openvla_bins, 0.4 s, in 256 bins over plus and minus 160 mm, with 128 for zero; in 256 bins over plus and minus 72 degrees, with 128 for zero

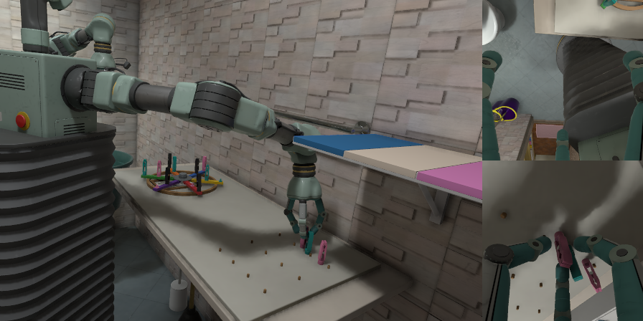R 170 188 867, 3 99 12, 70 6 -71, 32, tips 0 -24 146, 20 12 146, -21 12 146. L -517 -247 1211, -10 96 25, 93 18 -33, 142, tips 0 82 147, 71 -41 147, -71 -41 147. Base. Camera 1279, 10 -96 -25

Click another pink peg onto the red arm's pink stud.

127 130 128 128 128 128 41 128 132 128 125 126 128 131 126 128 128 128 128 128 128 128 255 128 128 128 128 128 128 128 128 128 128 128 128
